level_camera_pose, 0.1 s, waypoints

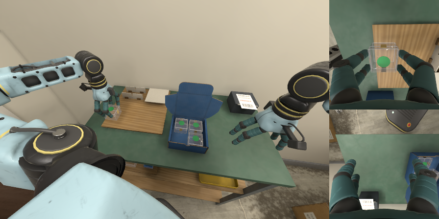R 298 355 200, 0 100 0, -99 0 14, 112, tips 19 -66 131, 19 66 131, -19 66 131, -19 -66 131. L -251 409 389, 0 100 0, 17 0 99, 57, tips 19 35 131, 19 -38 131, -19 -37 131, -19 36 131. Base. Head 39 47. Camera 521, 0 73 68, 100 0 0
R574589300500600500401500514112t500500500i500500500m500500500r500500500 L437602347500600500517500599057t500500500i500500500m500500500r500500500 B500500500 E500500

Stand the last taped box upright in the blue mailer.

R575589300500600500401500515112 L465600340500600500516500599042t500492499i500514498m500514498r500487498 B500501500
